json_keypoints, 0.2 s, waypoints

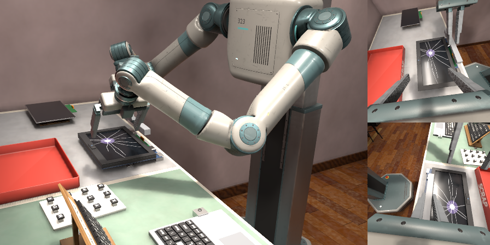R 442 -253 85, 11 55 -83, 98 -20 0, 22. L 597 -135 110, -12 -59 -80, -98 20 0, 128. Base. Camera 1152 838 531, -61 -71 -34, -76 64 3
{"right": {"points": [428.9, -318.7, 184.3, 421.9, -249.0, 84.6, 462.7, -257.2, 84.7]}, "left": {"points": [611.7, -64.8, 205.5, 524.5, -120.5, 109.8, 669.4, -150.5, 109.6]}, "base": [0.0, 0.0, 0.000]}

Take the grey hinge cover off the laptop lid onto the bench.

{"right": {"points": [427.7, -435.6, 181.2, 431.4, -367.4, 82.1, 451.0, -371.5, 82.0]}, "left": {"points": [612.0, -74.8, 202.9, 532.9, -132.5, 106.8, 663.2, -158.9, 107.5]}, "base": [0.4, -0.5, 0.001]}
